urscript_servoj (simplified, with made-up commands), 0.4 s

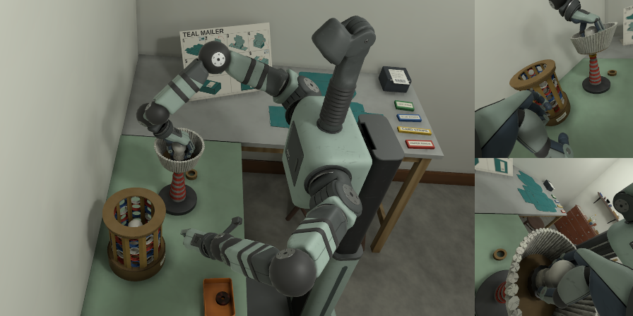R joints 119 6 28 80 68 -69 132, 437 -205 244, 1 1 -100, -99 -12 -1, 33, tips 13 18 104, 17 63 105, 3 64 105, -10 59 102. L joints 124 53 24 132 4 10 -51, 383 123 210, -21 -40 -89, -89 46 0, 31, tips 13 -10 91, 13 -70 91, 5 -36 62, -8 -34 55. Torso joints 825. Base. Camera 495 928 1368, -16 -69 -70, -99 11 11
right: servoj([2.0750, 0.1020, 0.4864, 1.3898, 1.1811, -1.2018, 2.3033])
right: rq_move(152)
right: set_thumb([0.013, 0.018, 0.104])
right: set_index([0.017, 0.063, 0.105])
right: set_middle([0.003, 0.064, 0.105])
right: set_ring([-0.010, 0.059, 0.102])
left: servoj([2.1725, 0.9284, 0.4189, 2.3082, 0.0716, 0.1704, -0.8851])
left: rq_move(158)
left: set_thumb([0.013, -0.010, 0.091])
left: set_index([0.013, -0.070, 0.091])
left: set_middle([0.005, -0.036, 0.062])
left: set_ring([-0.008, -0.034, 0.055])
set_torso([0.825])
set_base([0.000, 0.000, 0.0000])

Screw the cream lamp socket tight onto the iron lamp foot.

right: servoj([2.1252, 0.0034, 0.4253, 1.4558, 1.1364, -1.1616, 2.1381])
right: rq_move(144)
right: set_thumb([0.013, 0.017, 0.103])
right: set_index([0.017, 0.065, 0.105])
right: set_middle([0.003, 0.065, 0.105])
right: set_ring([-0.010, 0.061, 0.102])
left: servoj([2.1737, 0.9312, 0.4172, 2.3104, 0.0716, 0.1710, -0.8877])
left: rq_move(157)
left: set_thumb([0.013, -0.009, 0.091])
set_base([0.000, 0.000, 0.0004])
